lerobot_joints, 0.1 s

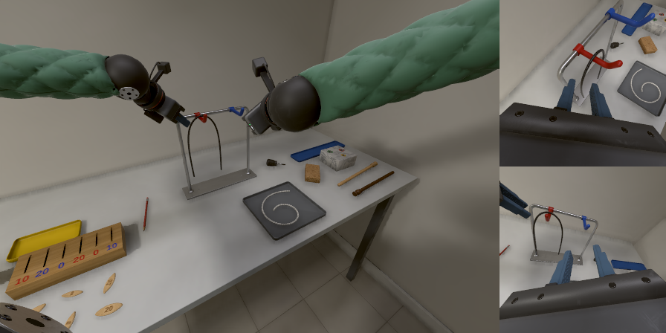R joints 131 15 -110 124 -144 48 -106, 631 242 379, 70 63 -35, 70 -50 51, 38. L joints 17 113 -7 134 75 -51 40, 617 479 328, 72 5 -69, -15 -96 -22, 28. Torso joints 618. Camera 140 42 549, 77 34 -53, 40 -91 0
{"right_j1.pos": 130.7, "right_j2.pos": 15.4, "right_j3.pos": -110.2, "right_j4.pos": 124.1, "right_j5.pos": -144.4, "right_j6.pos": 48.3, "right_j7.pos": -105.5, "right_grip.pos": 34, "left_j1.pos": 16.5, "left_j2.pos": 113.0, "left_j3.pos": -6.7, "left_j4.pos": 134.2, "left_j5.pos": 74.9, "left_j6.pos": -51.0, "left_j7.pos": 39.8, "left_grip.pos": 25, "t1.pos": 618.5}

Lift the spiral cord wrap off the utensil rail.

{"right_j1.pos": 130.7, "right_j2.pos": 15.5, "right_j3.pos": -110.2, "right_j4.pos": 124.2, "right_j5.pos": -144.4, "right_j6.pos": 48.3, "right_j7.pos": -105.5, "right_grip.pos": 34, "left_j1.pos": 10.4, "left_j2.pos": 111.9, "left_j3.pos": -2.8, "left_j4.pos": 132.8, "left_j5.pos": 72.2, "left_j6.pos": -51.1, "left_j7.pos": 41.7, "left_grip.pos": 25, "t1.pos": 618.5}
